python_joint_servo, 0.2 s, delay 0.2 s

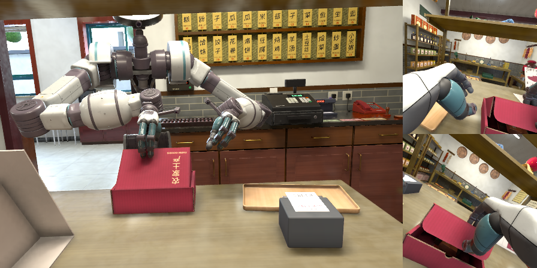R joints 83 29 -82 120 3 -102 89, 687 7 147, 42 -8 -90, 88 -20 43, 47, tips 21 26 153, 30 92 154, 6 94 154. L joints 30 55 -21 124 19 -35 84, 689 218 165, 47 -62 -63, -88 -31 -36, 30, tips 21 -33 153, 30 -83 155, 6 -83 154. Torso joints 498. Base. Camera 1620 1 386, -96 18 -19, 19 98 -4
right.servo_j([1.447, 0.504, -1.430, 2.100, 0.054, -1.786, 1.556])
right.gripper.move(0.047)
right.move_thumb(0.021, 0.026, 0.153)
right.move_index(0.030, 0.092, 0.154)
right.move_middle(0.006, 0.094, 0.154)
left.servo_j([0.520, 0.956, -0.371, 2.169, 0.329, -0.619, 1.466])
left.gripper.move(0.030)
left.move_thumb(0.021, -0.033, 0.153)
left.move_index(0.030, -0.083, 0.155)
left.move_middle(0.006, -0.083, 0.154)
torso.move(0.498)
base.move(0.000, 0.000, 0.000)

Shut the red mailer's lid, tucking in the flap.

right.servo_j([1.416, 0.494, -1.590, 2.088, -0.274, -1.804, 1.638])
right.gripper.move(0.029)
right.move_thumb(0.022, 0.031, 0.152)
right.move_index(0.030, 0.088, 0.154)
right.move_middle(0.006, 0.091, 0.154)
left.servo_j([0.742, 1.142, -0.614, 2.097, 0.568, -0.429, 1.203])
left.move_thumb(0.022, -0.032, 0.153)
